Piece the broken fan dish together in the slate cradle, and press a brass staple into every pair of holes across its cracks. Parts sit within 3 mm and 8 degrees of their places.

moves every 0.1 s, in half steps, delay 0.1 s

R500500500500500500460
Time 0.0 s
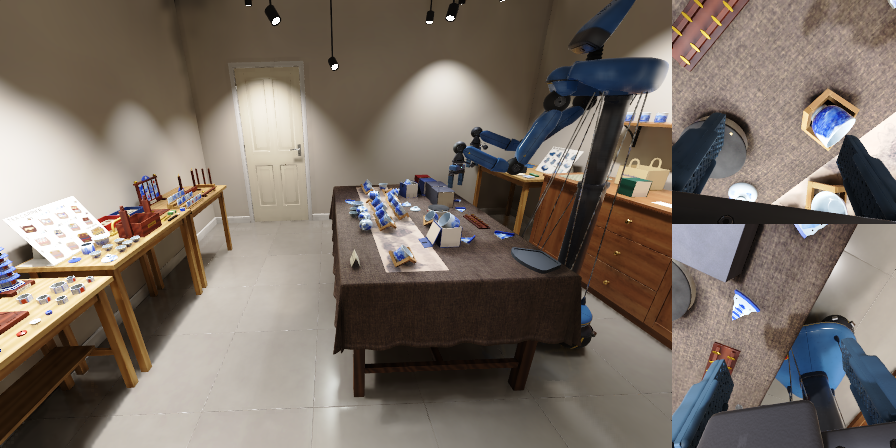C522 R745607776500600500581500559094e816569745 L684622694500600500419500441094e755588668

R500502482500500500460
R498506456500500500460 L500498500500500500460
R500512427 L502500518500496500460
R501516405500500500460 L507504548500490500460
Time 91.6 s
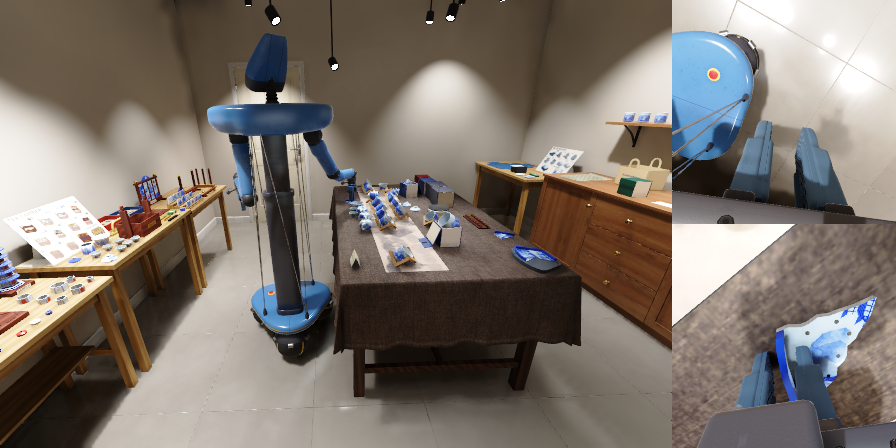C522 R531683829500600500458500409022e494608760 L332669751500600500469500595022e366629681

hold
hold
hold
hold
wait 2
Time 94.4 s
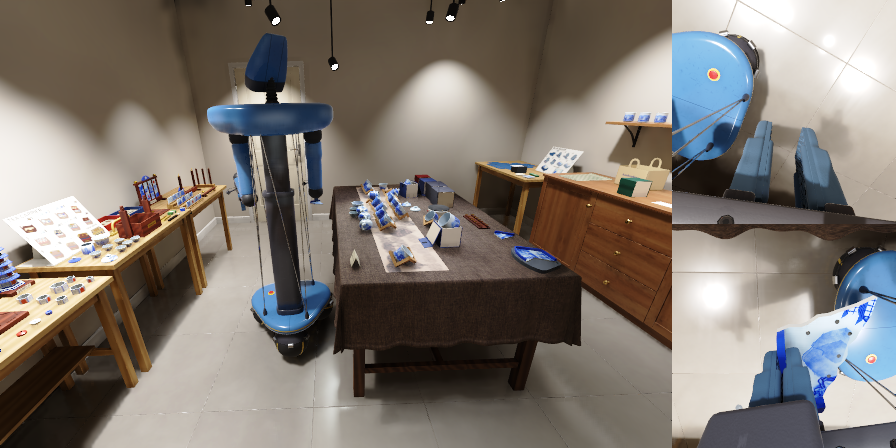C522 R454671795501600500526500403006e464630717 L332669751500600500469500595022e366629681

R393500454500474502500
R410500460498478502500
R431500469498482502500
R461502483
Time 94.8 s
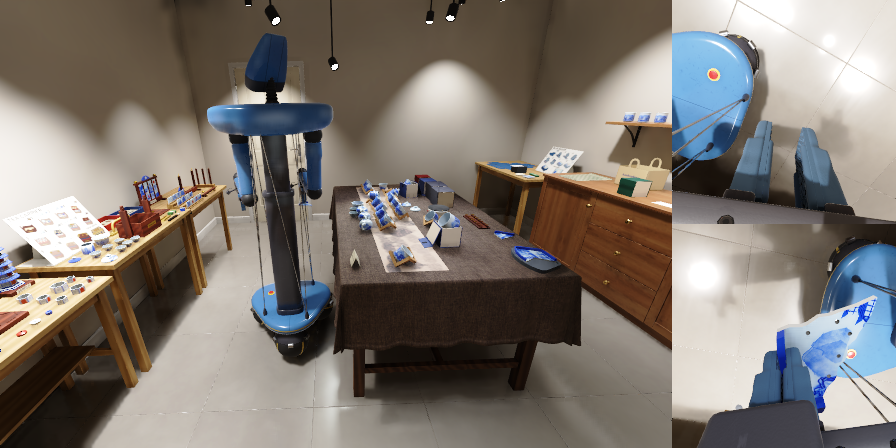C522 R434671786500600500542500409006e463630713 L332669751500600500469500595022e366629681

hold
R498500500500500500500
hold
hold
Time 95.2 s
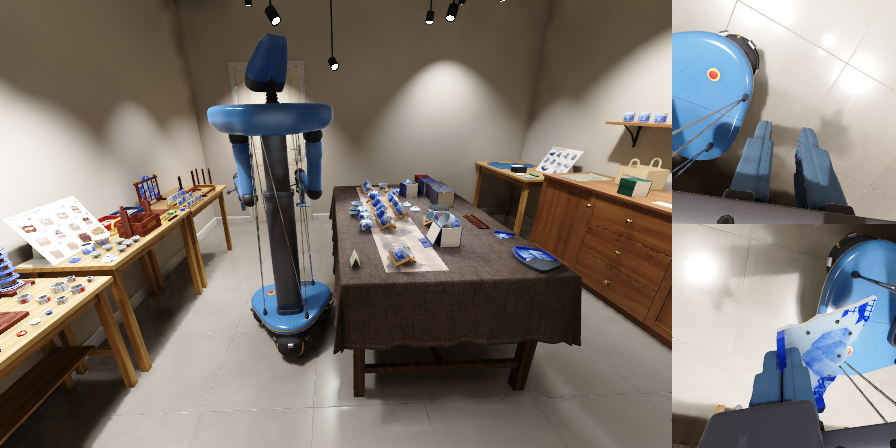C522 R432671785500600500543500410006e463630713 L332669751500600500469500595022e366629681

hold
B496501502
B489503506
B481506511
B473508515
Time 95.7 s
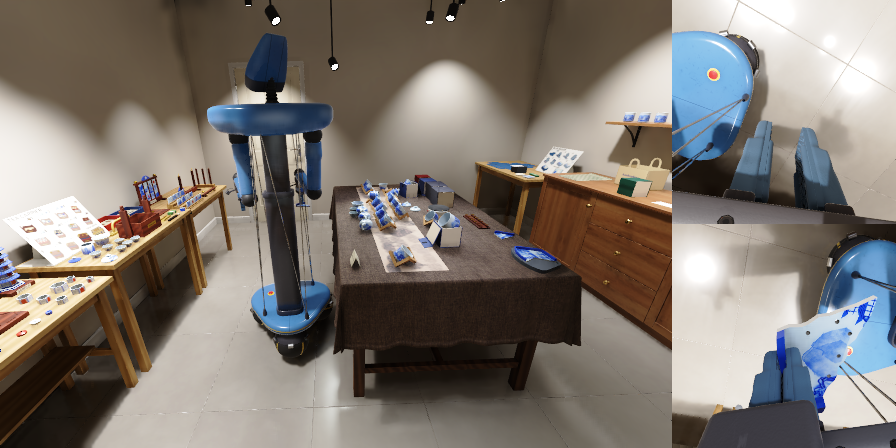C522 R431672783500600500544500410006e461630710 L330669747500600500468500595022e365629676

B466510518
B460511522
B454513525
B449514528
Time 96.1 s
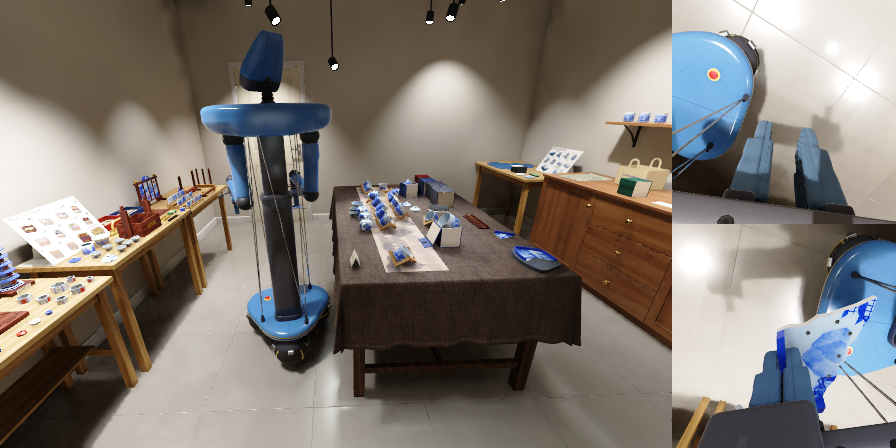C522 R421672767500600500549500413006e456630695 L323669725500600500462500593022e363629655

B444515531
B440516533
B437517535
B435517536
